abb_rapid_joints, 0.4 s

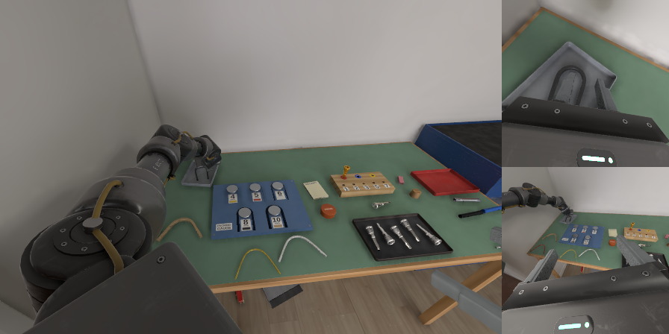R joints 114 46 -100 144 -19 -20 -73, 411 -24 1281, 32 88 -34, 95 -30 13, 110. L joints 73 58 -120 42 -30 -20 -25, 534 844 899, 28 69 -67, 93 -37 0, 38. Torso joints 822. Camera 110 64 1532, 54 58 -60, 73 -68 0
T_ROB_R: MoveAbsJ [113.5,45.6,-100.1,143.8,-19.2,-19.7,-72.5], vmax, fine, tool0;
T_ROB_R: g_MoveTo 110.0;
T_ROB_L: MoveAbsJ [73.1,57.9,-120.1,42.4,-30.2,-20.1,-25.5], vmax, fine, tool0;
T_ROB_L: g_MoveTo 38.2;
Set_torso [821.9];

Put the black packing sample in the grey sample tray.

T_ROB_R: MoveAbsJ [113.5,45.6,-100.2,143.7,-19.2,-19.7,-72.5], vmax, fine, tool0;
T_ROB_L: MoveAbsJ [88.0,69.6,-117.7,70.3,-44.5,-36.6,-23.5], vmax, fine, tool0;
T_ROB_L: g_MoveTo 81.3;
